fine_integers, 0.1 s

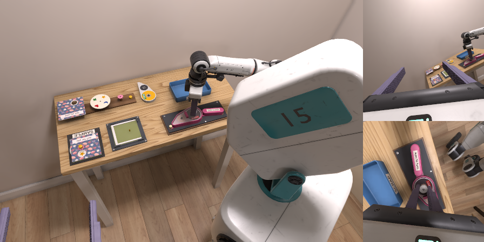R 494 -233 851, 0 0 -100, -55 83 0, 25. L 349 382 1202, 84 -53 -9, -53 -78 -33, 128. Base. Camera 89 349 1667, 39 -48 -78, -75 -67 4
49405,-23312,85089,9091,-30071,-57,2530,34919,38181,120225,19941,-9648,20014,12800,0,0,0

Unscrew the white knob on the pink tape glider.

49411,-23334,84982,9231,-30028,-53,4030,34937,38170,120230,19943,-9649,20013,12800,-6,0,3
